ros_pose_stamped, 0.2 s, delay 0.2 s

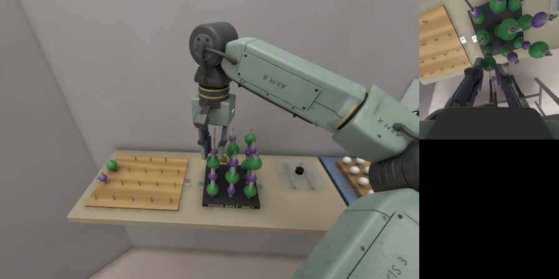R 626 35 193, 0 0 -100, -26 -97 0, 25. Camera 243 8 501, 81 8 -58, 9 -100 0
pose: {position: {x: 0.6258, y: 0.0350, z: 0.1927}, orientation: {x: 0.992, y: -0.130, z: 0.001, w: 0.002}}
gripper: {position: 0.0250}

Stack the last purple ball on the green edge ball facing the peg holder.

pose: {position: {x: 0.6259, y: 0.0348, z: 0.1988}, orientation: {x: 0.992, y: -0.130, z: 0.001, w: 0.002}}
gripper: {position: 0.0242}
